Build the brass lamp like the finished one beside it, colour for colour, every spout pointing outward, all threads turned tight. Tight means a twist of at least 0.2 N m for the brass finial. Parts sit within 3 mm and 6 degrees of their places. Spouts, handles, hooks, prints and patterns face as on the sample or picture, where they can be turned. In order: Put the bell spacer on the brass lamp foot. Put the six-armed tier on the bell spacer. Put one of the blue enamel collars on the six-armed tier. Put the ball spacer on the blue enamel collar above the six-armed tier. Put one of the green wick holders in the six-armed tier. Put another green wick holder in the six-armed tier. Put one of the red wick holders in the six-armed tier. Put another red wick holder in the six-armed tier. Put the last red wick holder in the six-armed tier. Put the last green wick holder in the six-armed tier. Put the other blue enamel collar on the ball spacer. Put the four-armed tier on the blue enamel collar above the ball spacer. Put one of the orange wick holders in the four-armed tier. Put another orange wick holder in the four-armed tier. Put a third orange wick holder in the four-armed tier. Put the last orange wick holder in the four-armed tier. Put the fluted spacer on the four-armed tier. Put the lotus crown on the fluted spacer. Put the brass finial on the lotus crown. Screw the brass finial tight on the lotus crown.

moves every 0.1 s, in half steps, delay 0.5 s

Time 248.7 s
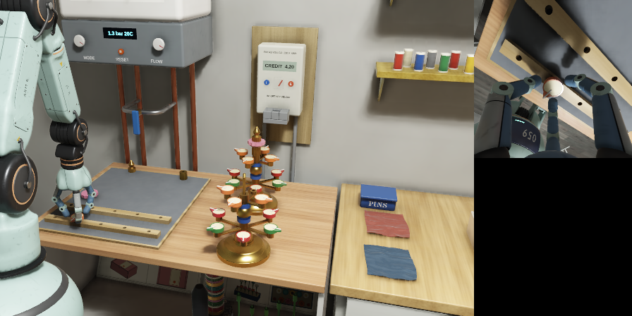C522 R382660530494600501599506490044t500470647i526515647m474515647e384517497

hold
Rt500506500i495497500m505497500
Rt500506500i495497500m505497500
Rt500503500i495497500m503499500
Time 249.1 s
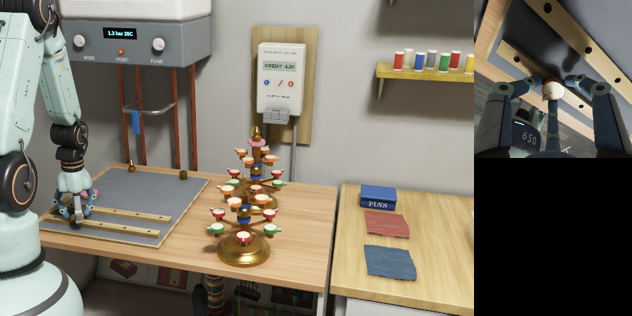C522 R382662530494600501599506490044t500470647i526515647m474515647e384518499

Rt500503498i496497498m505498498
Rt500508496i490494495m511494495
Rt500512495i485491492m516491492
Rt500510496i488493494m512493494
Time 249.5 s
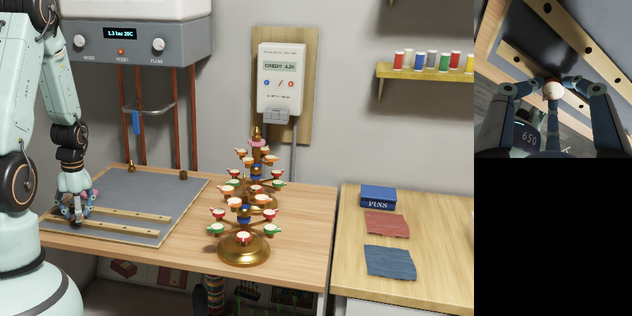C522 R382662530494600501599506490034t500476647i521513647m478513647e384518499

hold
hold
R502480501500496500500
R509460499500492500500
R537448498501480498500
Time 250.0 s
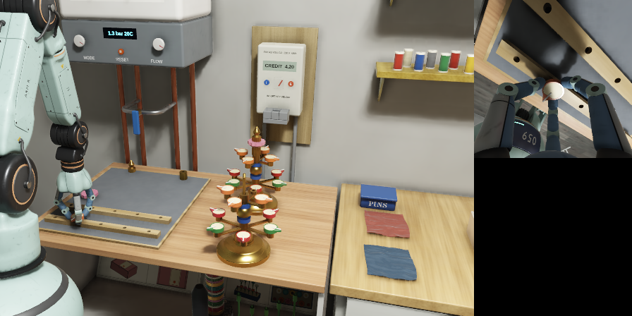C522 R382662530494600501599506490030t500478646i520511647m479512647e384518499

R570448498501468498500
R597450499501454498500i487493494m513492494
R610454499501446496500t500511495i485492493m514491493
R614458498501438496500t500512495i484492492m516490492
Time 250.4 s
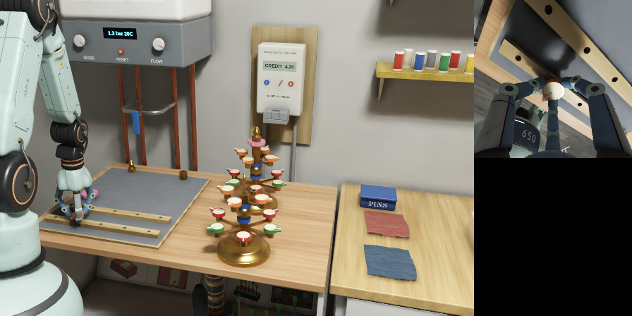C522 R383659530494600501600506492030t500478646i520511647m479512646e384517497

R615460496501432496500t500513495i483491492m517490492
R606466498501430496500
R600468498501428496500
R594470498499428496500
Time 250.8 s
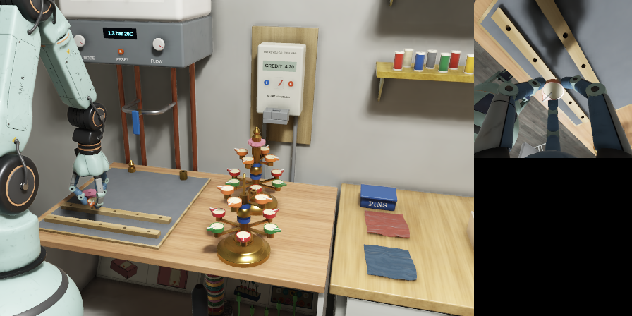C522 R398648529495600501598505519030t500478646i520511647m479512646e387512487

R587472498499430496500
R583474498499430496500
R583474498499428496500
R583474498499428496500
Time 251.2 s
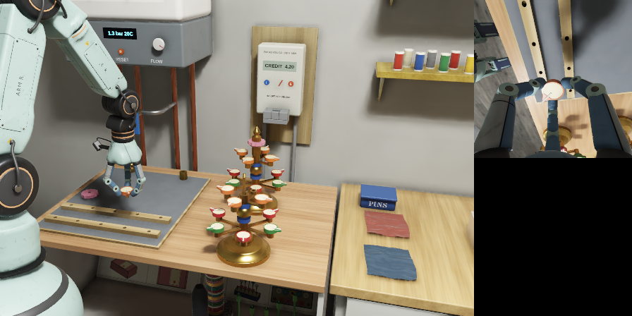C522 R422640529496600501577503564030t500478646i519512647m479512646e392511482

R581472498499430496500
R582472496499430497500
R583472492497430497500
R587472485497428497500
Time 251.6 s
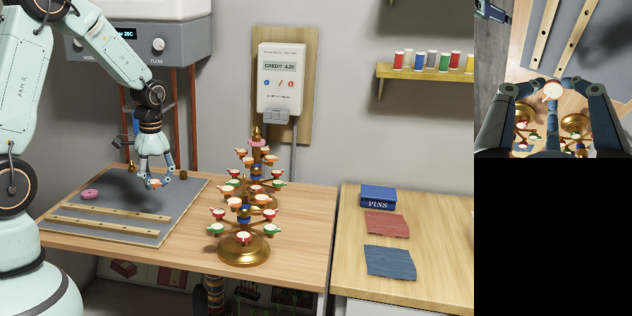C522 R441633528498600500534501594030t500478646i519512647m479512647e397512482

R594468479497428497500
R598466472497430497500
R603464465497432497500
R603464456498436499500
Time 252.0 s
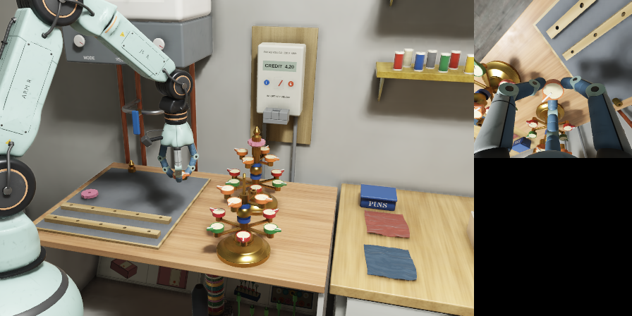C522 R459627528500600499482501598030t500478646i519512647m479512647e403514483

R598466453498444499500
R586468457497454497500
R569474464497464497500
R554480470499474497500
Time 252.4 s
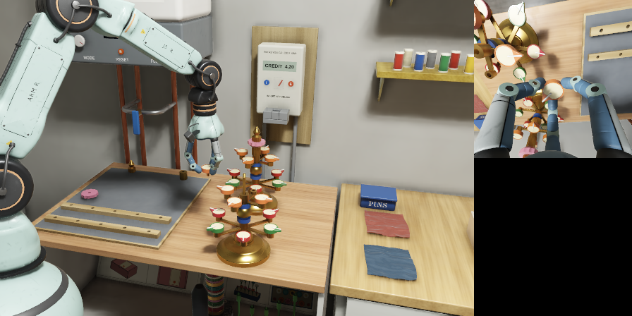C522 R479620523502600498434503575030t500478646i519512647m479512647e411517484

R541486478498482499500
R523492489498490499500
hold
hold
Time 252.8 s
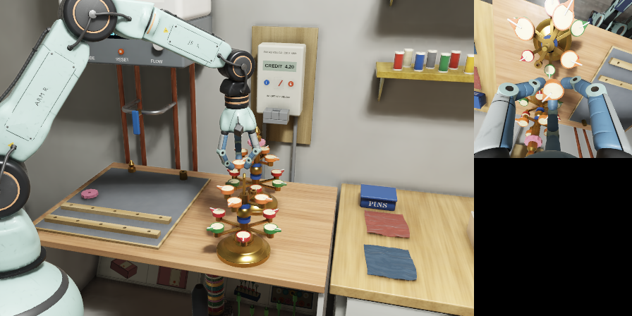C522 R499613513504600498411504545030t500478646i519512647m479511647e421521482

hold
hold
hold
hold
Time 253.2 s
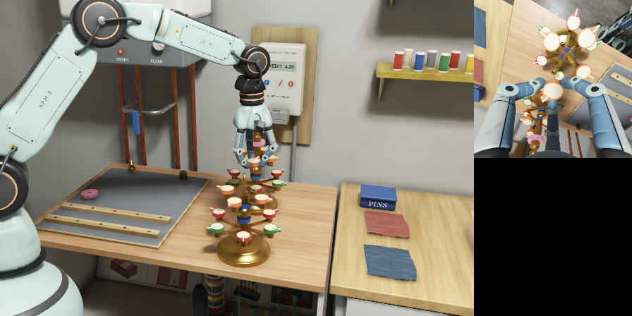C522 R507610509504600498406504534030t500478646i519512647m479511647e426524481

R502526501i484490492m518491492
R504552499502502501500
R503562499
R501558498
R500544500
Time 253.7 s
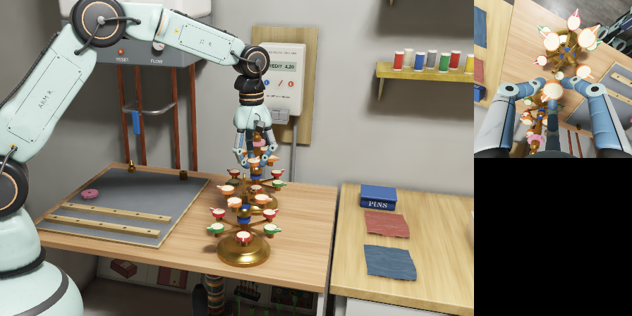C522 R506610509504600498406505534030t500478646i519512647m479512647e426524481

R500528500
R500518500
R500514500t500510496i486492493m514492493
Rt500508497i488493495m512493495
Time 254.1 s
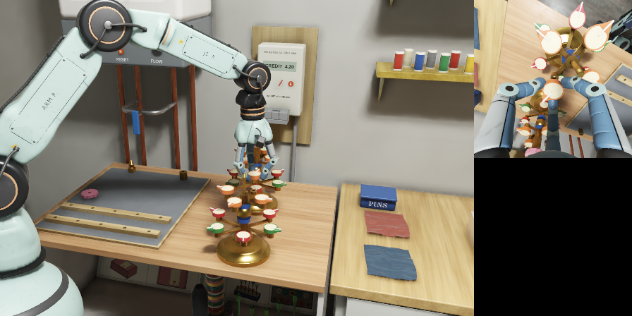C522 R507621509504600498406504535030t500478646i520511647m480512647e429526482

hold
hold
R500500500t500505498i494497497m506497497
Rt500501500i499500500m501500500
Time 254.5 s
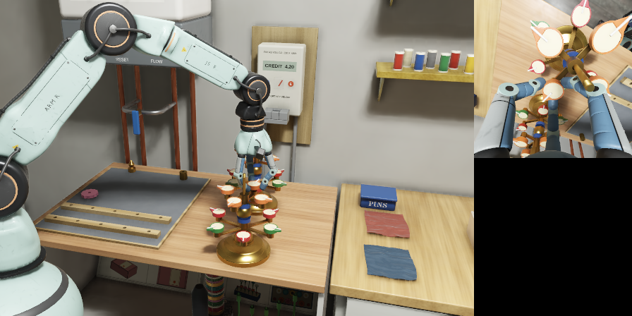C522 R507627509504600498406504535030t500478646i520511647m480512647e431528483

Rt500498500i502501500m498501500
Rt500496500i503502500m497502500
Rt500493500i505503500m495503500
hold
Rm498501500
Rt500499500
hold
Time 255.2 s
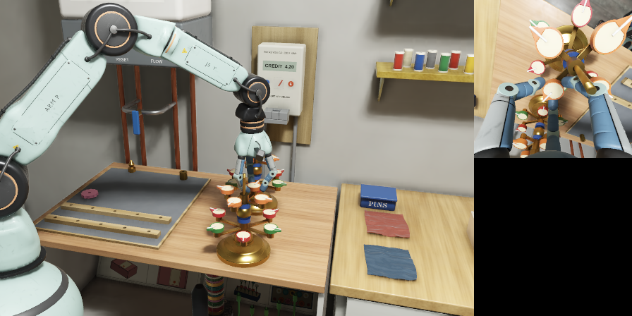C522 R507627509504600498406504535033t500477647i521512647m478513647e431528483

hold
R500474500
R499444502
R497416503500498500500
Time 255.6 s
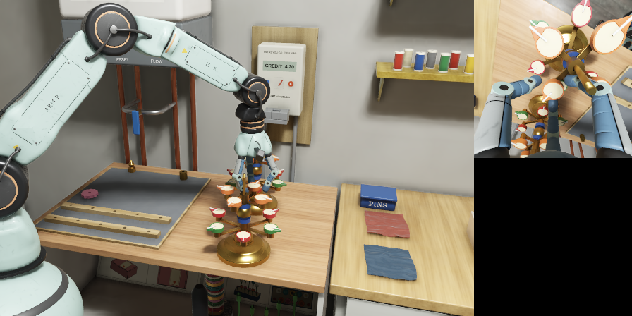C522 R507627509504600498406504535044t500470647i526515647m474515647e431528483

R491408509499492502500
R465446524496478505500
R439498532495464509500
R435530506497460509500
R445534469497466508500
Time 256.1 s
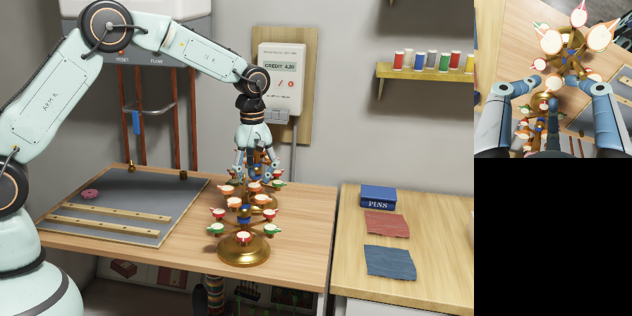C522 R507619510504600498406504535044t500470647i526515647m474515647e429527482

R462530456498478506500
R475522462499486504500
R486512478
R496502494499498502500
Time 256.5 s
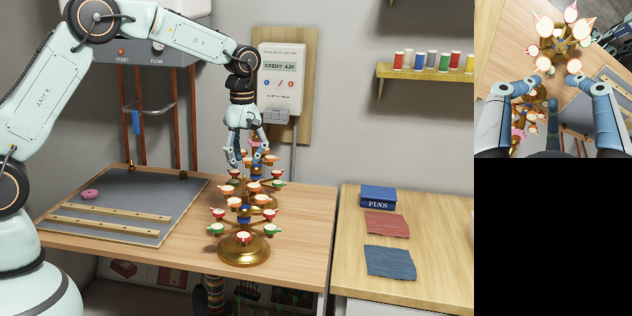C522 R498612514501600497401501516044t500470647i526515647m474515647e423522482

R500500500
hold
hold
hold
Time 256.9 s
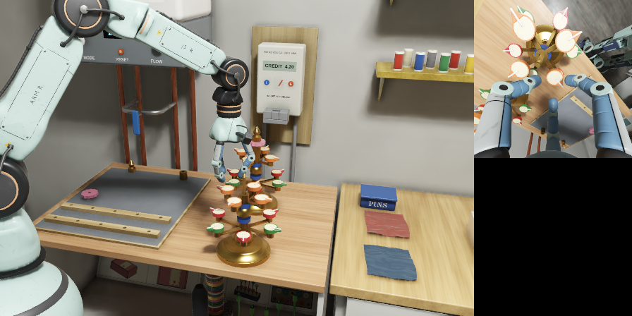C522 R490617506498600496400498500044t500470647i526515647m474515647e419519479

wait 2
R500516500
R501532498
R501538498
R500534500
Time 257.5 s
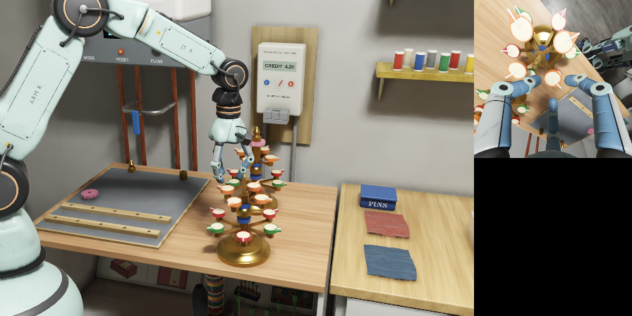C522 R490617506497600496400497500044t500470647i526515647m474515647e419519479

R500526500
R498518499
R500510500
R500504500
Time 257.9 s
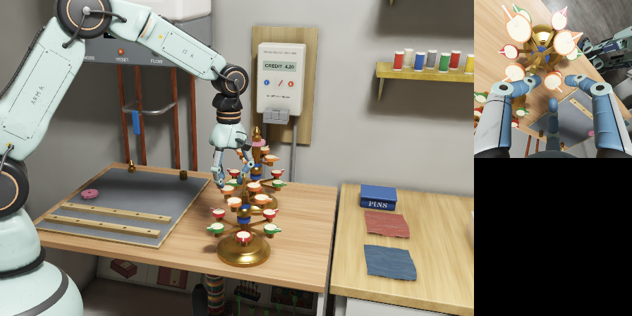C522 R490622505497600495400497500044t500470647i526515647m474515647e420519480

hold
hold
Rt500506500i495497500m505497500
hold
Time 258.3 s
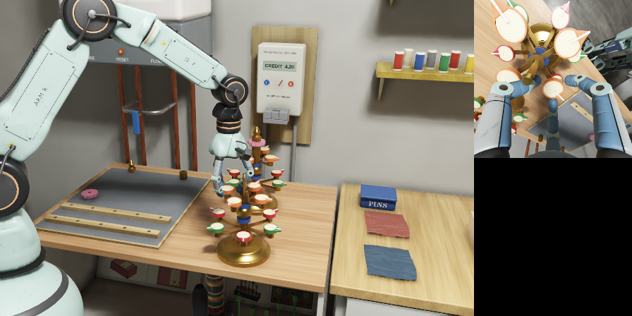C522 R490627505497600495400497500044t500470647i526515647m474515647e422521481

Rt500506500i495497500m505497500
Rt500506500i494497500m505497500
Rt500501500i494497500m505497500
Rt500503498i496497498m504498498
Rt500508496i490493494m510494494
Rt500514494i484491491m516491491
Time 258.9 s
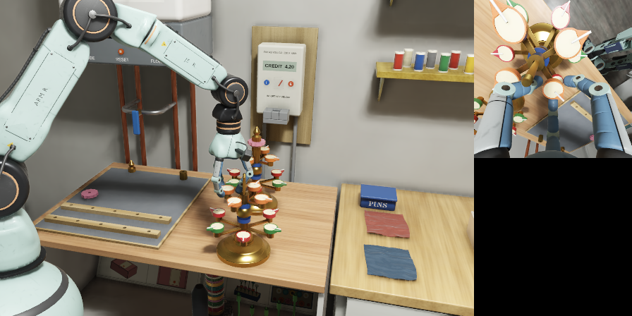C522 R490627505497600495400497500037t500474647i523513647m477513647e422521481

Rt500515494i483490491m517490491
Rm516491492
hold
hold
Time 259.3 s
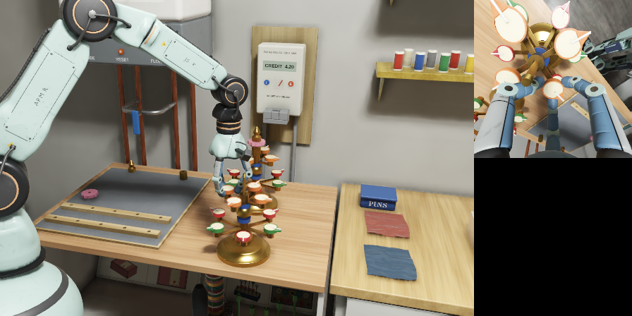C522 R490627505497600495400497500032t500476647i521512648m480512647e422521481

R501500498500506500500m516490492
R499500497500514500500
R498500499500516500500
R500500500500516500500
R500500500500514500500
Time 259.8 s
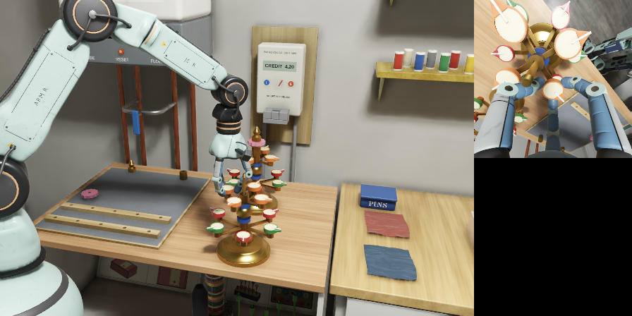C522 R490627505497600495400497500030t500477647i520511647m480512646e422521481

R500500500500512500500
R500500500500508500500
hold
hold
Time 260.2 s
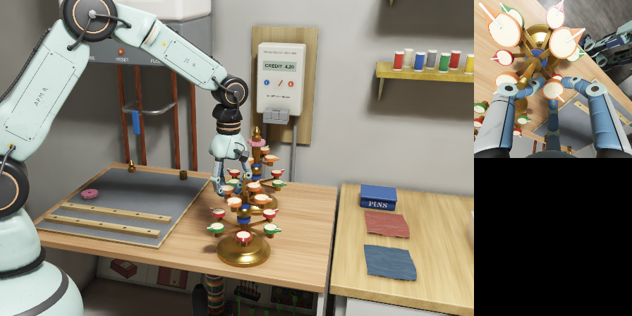C522 R490627505497600496400497510030t500477647i520511647m480512646e422521481

Rt500510496i487493494m512492494
Rt500504499i496497499m504497499
Rt500499500i501500500m499501500
Rt500497500i503501500m497502500
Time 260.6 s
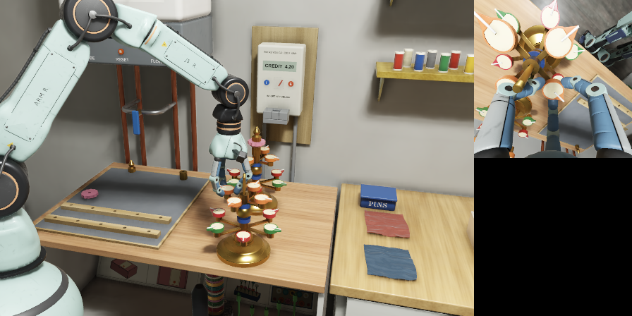C522 R490627505497600496402497517030t500477647i520511647m480512646e422521481

Rt500495500i504502500m496502500
Rt500494500i505503500m495503500
Rt500496500m497502500
Ri502501500m498501500
hold
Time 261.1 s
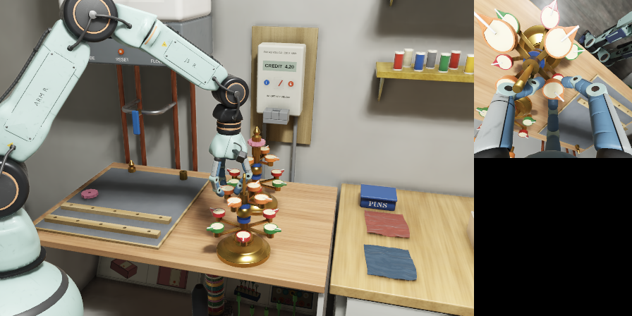C522 R490627505497600496402497517033t500476647i521512647m479512647e422521481

hold
R500472500
R498442499
R497416501
